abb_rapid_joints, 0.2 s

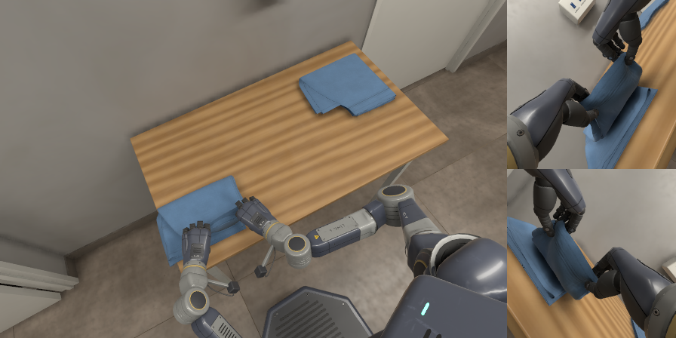R joints 31 44 -105 106 -27 -68 68, 490 21 908, 58 2 -81, 75 37 54, 0, tips 13 36 124, 17 51 126, 3 51 125, -13 48 122, -28 49 109. L joints 61 -7 -48 113 43 -55 -64, 497 153 907, 56 -9 -82, -66 55 -51, 0, tips 17 -41 124, 21 -59 126, 4 -54 127, -13 -48 122, -28 -51 110. Torso joints 588. Base. Camera 182 91 1794, 42 -18 -89, -51 -86 -7
T_ROB_R: MoveAbsJ [30.8,44.3,-105.0,105.8,-26.8,-68.3,68.4], vmax, fine, tool0;
T_ROB_R: g_MoveTo 0.4;
T_ROB_R: Set_thumb [13.1,35.7,124.2];
T_ROB_R: Set_index [16.9,51.0,125.5];
T_ROB_R: Set_middle [3.2,51.3,125.4];
T_ROB_R: Set_ring [-12.5,47.7,122.1];
T_ROB_R: Set_little [-27.8,48.7,109.2];
T_ROB_L: MoveAbsJ [61.2,-7.0,-48.1,112.7,42.6,-55.1,-64.2], vmax, fine, tool0;
T_ROB_L: g_MoveTo 0.1;
T_ROB_L: Set_thumb [17.0,-41.2,123.6];
T_ROB_L: Set_index [20.6,-59.1,125.6];
T_ROB_L: Set_middle [3.9,-53.7,126.7];
T_ROB_L: Set_ring [-12.9,-48.5,121.9];
T_ROB_L: Set_little [-27.7,-50.7,109.5];
Set_torso [587.6];
Set_base [0.0,0.0,0.0];

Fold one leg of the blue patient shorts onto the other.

T_ROB_R: MoveAbsJ [31.9,41.3,-110.6,103.4,-36.9,-68.8,73.7], vmax, fine, tool0;
T_ROB_R: g_MoveTo 0.5;
T_ROB_R: Set_thumb [17.6,58.8,115.0];
T_ROB_R: Set_index [19.2,35.7,119.9];
T_ROB_R: Set_middle [4.7,44.8,122.0];
T_ROB_R: Set_ring [-12.9,47.1,122.0];
T_ROB_R: Set_little [-27.7,48.6,109.2];
T_ROB_L: MoveAbsJ [61.6,-14.4,-42.5,111.0,50.3,-53.4,-80.5], vmax, fine, tool0;
T_ROB_L: g_MoveTo 0.4;
T_ROB_L: Set_thumb [17.8,-61.1,114.9];
T_ROB_L: Set_index [20.0,-46.5,120.9];
T_ROB_L: Set_middle [4.3,-45.0,122.2];
T_ROB_L: Set_ring [-12.9,-48.4,121.8];
T_ROB_L: Set_little [-27.6,-50.6,109.5];
